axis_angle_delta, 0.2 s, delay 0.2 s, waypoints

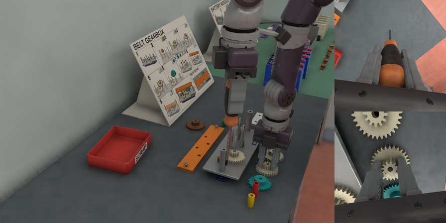R 281 76 873, 0 1 -100, -100 2 0, 26. L 322 356 1181, 0 -1 -100, -53 85 0, 30. Base. Camera 127 1055 1541, 38 -79 -47, -90 -45 2

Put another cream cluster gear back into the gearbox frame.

right position: 0.0 0.0 1.5; gripper: 0.0
left position: 0.0 0.0 0.0; gripper: 2.1
base: 0.1 -0.1 0.0
